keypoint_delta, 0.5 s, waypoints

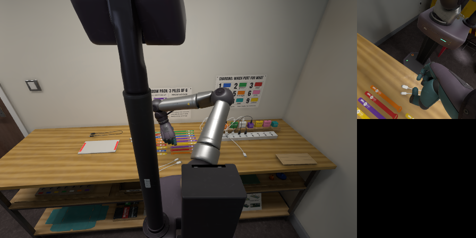R -25 621 773, 24 91 34, 25 28 -93, 11, tips 17 28 106, 17 65 108, 7 43 74, -10 40 66, -21 39 59. Base. Camera 823, 0 52 85, 100 0 0

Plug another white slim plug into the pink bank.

R501500500500501496498499504t500500501i500500500m500500500r500501500l501500500 B495573499
